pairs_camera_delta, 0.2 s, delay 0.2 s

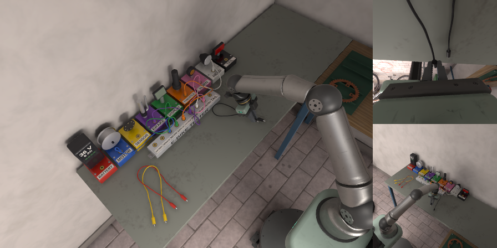R 315 -27 1207, 49 63 60, 51 -77 40, 12. Camera 1117, -7 -50 -86

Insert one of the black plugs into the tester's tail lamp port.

position x=-73 y=-62 z=-10 rotation rx=+12.8 ry=-9.4 rz=+16.8 grip=-12
